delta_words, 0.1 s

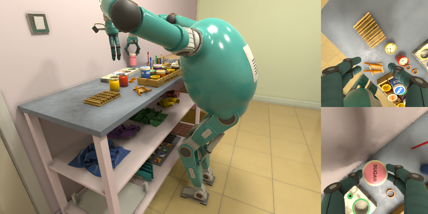R -236 202 1514, -14 94 32, 90 -2 44, 48, tips 0 -33 145, 12 33 147, -12 32 147. L -220 124 877, 0 100 0, -35 0 94, 61, tips 0 40 145, 12 -38 147, -12 -38 147. Base. Camera 1167, -1 41 91, 100 3 0

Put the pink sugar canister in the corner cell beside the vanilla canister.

R right 12 up 32 near 26 tipaway 0 close 15t500517496i500486498m500487498 L right 0 close 1t500501501i500500500m500500500 B500500500
